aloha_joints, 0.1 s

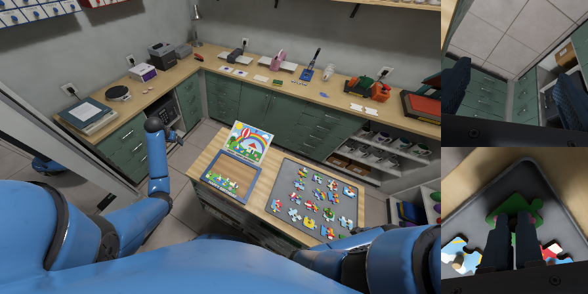R joints 70 3 101 0 -105 -109, 208 -567 29, 0 0 -100, -63 78 0, 10. L joints 14 20 102 5 -102 -14, 590 324 168, 35 -1 -94, 3 100 0, 94. Torso joints 765. Base. Camera 104 7 822, 59 6 -81, 9 -100 0
[0.249, 0.347, 1.784, 0.095, -1.789, -0.242, 1.00, 1.223, 0.058, 1.764, 0.001, -1.826, -1.900, 0.11, 0.765, 0.000, 0.000, 0.000]

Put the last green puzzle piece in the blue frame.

[0.249, 0.347, 1.784, 0.095, -1.789, -0.242, 1.00, 1.223, 0.060, 1.780, 0.001, -1.843, -1.899, 0.00, 0.765, 0.000, 0.000, 0.000]
